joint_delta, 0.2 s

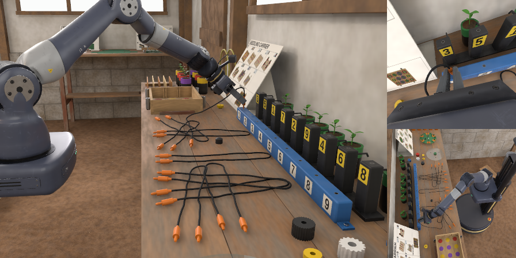R joints -34 63 51 -47 33 66, 726 343 81, 73 1 -68, 1 -100 0, 10. Torso joints 484. Base. Camera 391 -924 373, 12 95 -30, 99 -12 0

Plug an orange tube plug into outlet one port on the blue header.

R500507502489494513490 B500500500
